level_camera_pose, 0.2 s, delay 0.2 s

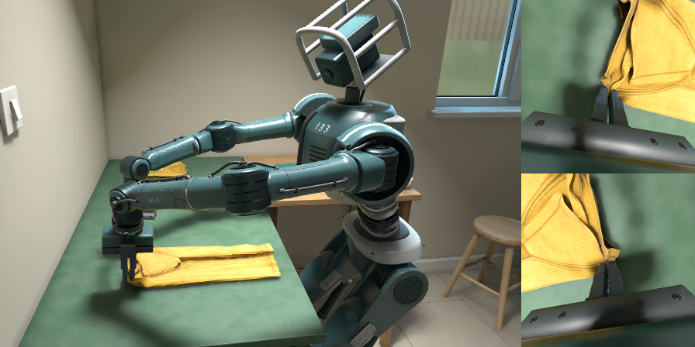R -328 576 1059, -3 99 -17, -99 -4 -11, 4. L -299 572 907, -9 99 13, 97 6 24, 5. Base. Camera 616, 1 33 95, 100 -3 0
R418644515497599483401496489004 L425643477491599513597506524005 B500500500

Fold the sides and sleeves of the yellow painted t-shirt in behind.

R420637515497598482401495485004 L428636477490599513597507522005
